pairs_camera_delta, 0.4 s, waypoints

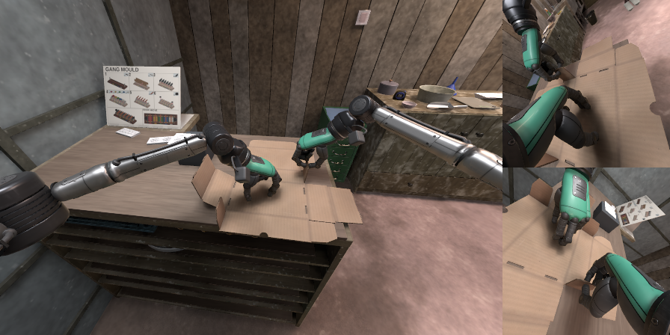R 171 0 582, 1 77 64, -94 -20 26, 0, tips 17 36 107, 19 53 109, 6 43 74, -10 40 66, -22 39 60. L 28 76 531, -2 78 63, -93 22 -30, 51, tips 15 -11 124, 22 -72 124, 7 -83 125, -10 -40 66, -21 -39 60. Base. Head 6 32. Camera 422, -1 -78 -63

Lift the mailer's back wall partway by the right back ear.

R: position x=+0 y=+1 z=+3 rotation rx=-0.3 ry=+0.1 rz=-0.1 grip=+1 thumb thumb_x=+1 thumb_y=+9 thumb_z=-5 index index_x=+2 index_y=-10 index_z=-6 middle middle_x=+0 middle_y=+0 middle_z=-3 ring ring_x=+0 ring_y=+0 ring_z=-3 little little_x=+1 little_y=+0 little_z=-2 | L: position x=-4 y=+16 z=+10 rotation rx=-1.9 ry=-1.5 rz=+2.1 grip=+7 thumb thumb_x=+0 thumb_y=+0 thumb_z=+0 index index_x=+1 index_y=-3 index_z=+1 middle middle_x=+1 middle_y=-10 middle_z=+3 ring ring_x=+0 ring_y=+0 ring_z=+0 little little_x=+0 little_y=+0 little_z=+0 | base forward=+0 left=+0 turn_left=+0.0 | head pan=-0.1 tilt=+0.0
